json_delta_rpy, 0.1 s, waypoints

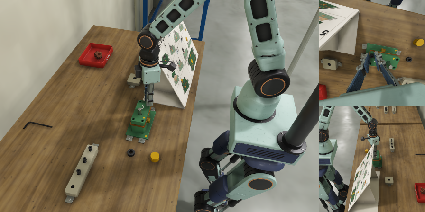R 423 -4 101, 1 0 -100, -44 90 0, 19. Base. Camera 254 703 822, 12 -68 -72, -98 -21 3

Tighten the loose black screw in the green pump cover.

{"arm": {"position": {"x": 0.1, "y": 0.0, "z": 0.0}, "rotation": {"roll": 0.0, "pitch": 0.0, "yaw": 2.0}}, "base": {"forward": 0.4, "left": 0.4, "turn_left": 0.0}}
